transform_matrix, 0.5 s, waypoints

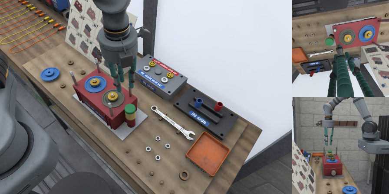R 427 -50 1067, 1 -1 -100, -54 84 -1, 33. Base. Camera 155 -365 1560, 46 37 -81, 65 -76 2
matrix: -0.844 -0.537 0.013 0.427 -0.537 0.844 -0.008 -0.050 -0.007 -0.014 -1.000 1.067; gripper: 0.033
base: 0.000 0.000 0.000

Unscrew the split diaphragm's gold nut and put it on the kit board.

matrix: -0.969 -0.249 0.002 0.405 -0.249 0.969 -0.005 -0.005 -0.001 -0.005 -1.000 1.024; gripper: 0.029
